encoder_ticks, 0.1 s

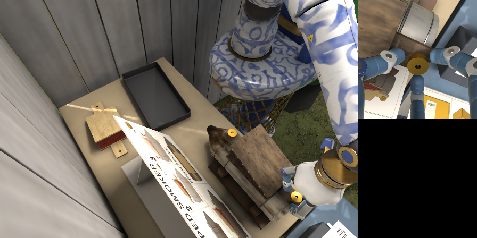R joints -41 45 31 82 -25 60 -14, 329 470 158, 0 0 -100, -1 100 0, 35, tips 0 -25 147, 22 13 146, -22 13 147. Torso joints 545. Base. Camera 642 451 719, -29 -47 -83, -85 53 -1
1586,2559,2399,2977,1769,2732,1885,35,0,-25,147,22,13,146,-22,13,147,545,0,0,2048

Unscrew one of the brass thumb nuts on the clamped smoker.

1551,2543,2340,2980,1819,2717,2185,35,0,-25,147,22,13,146,-22,12,146,545,0,0,2048
